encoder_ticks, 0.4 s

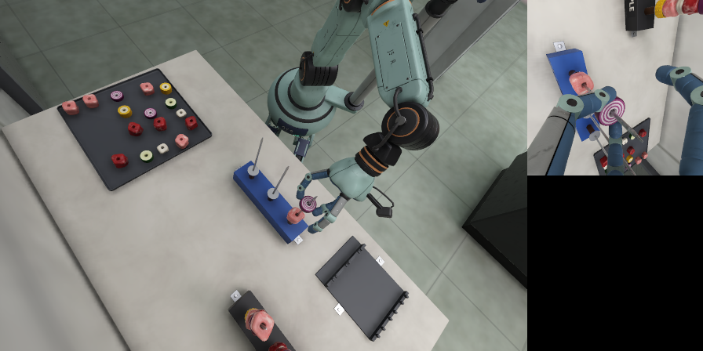R joints -24 3 87 -38 60 102, 554 93 228, 49 -28 -82, 29 -84 46, 58, tips 0 -7 147, 50 29 147, -39 23 147. Torso joints 63. Base. Camera 773 -45 743, -44 0 -90, -32 93 16
1776,2081,3042,1620,2727,3212,58,0,-7,147,50,29,147,-39,23,147,63,0,0,2048

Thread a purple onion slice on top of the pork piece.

1787,2107,3143,1569,2622,3300,43,0,-4,146,50,29,147,-33,19,146,63,0,0,2048
